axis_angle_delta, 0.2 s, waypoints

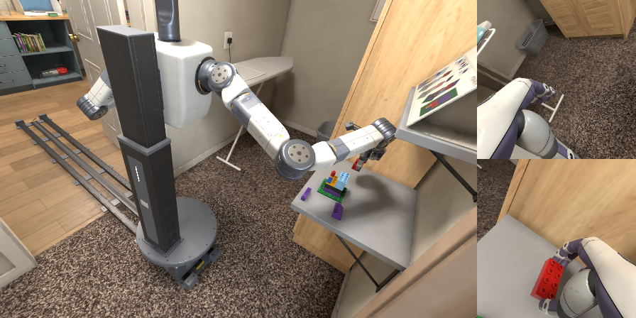R 337 -720 97, 0 0 -100, 99 -12 0, 57, tips 15 12 124, 24 84 125, 6 84 125, -10 41 57, -22 41 52. L 320 300 -10, 0 0 -100, -77 64 0, 96, tips 15 12 123, 21 -106 124, 4 -106 125, -13 -107 122, -28 -104 102. Camera -552 -631 610, 71 37 -60, 53 -85 10

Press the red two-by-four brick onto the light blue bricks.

right position: -4.8 2.7 2.3; rotation: 0.23 0.08 0.97 2.1; gripper: 4.2; thumb: 0.4 4.2 -1.2; index: -0.2 -2.3 -0.3; middle: -0.1 -2.1 -0.5; ring: -0.1 0.1 -0.1; little: 0.0 0.0 0.0
left position: 0.0 0.0 0.0; rotation: 0.47 0.21 -0.86 0.1
